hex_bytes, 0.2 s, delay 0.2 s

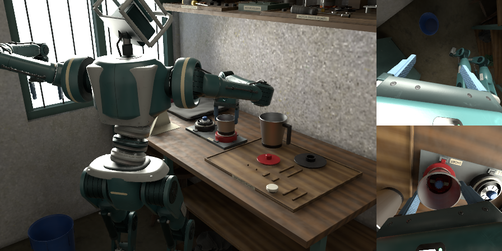R 165 665 1700, -1 100 -1, -88 0 48, 92. L -644 494 1608, 0 100 -1, 100 0 -7, 110. Base. Camera 779, -1 38 93, 100 3 0

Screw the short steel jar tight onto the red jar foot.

8017FD8087FA7E8CDA32C800800800800800800000800800800
